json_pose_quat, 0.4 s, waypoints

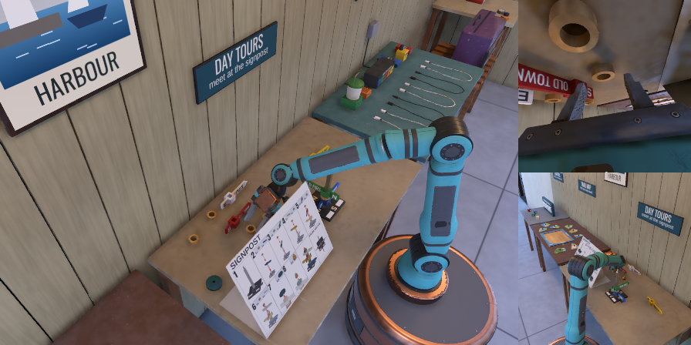R 638 442 36, 16 63 -76, -97 24 0, 60. Base. Camera 77 1174 1203, 43 -58 -70, -79 -61 2
{"arm": {"position": [0.638, 0.442, 0.036], "rotation": [0.275, -0.577, 0.739, 0.215], "gripper": 0.060}, "base": [0.000, 0.000, 0.000]}

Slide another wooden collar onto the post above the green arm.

{"arm": {"position": [0.640, 0.448, 0.019], "rotation": [0.279, -0.573, 0.740, 0.215]}}
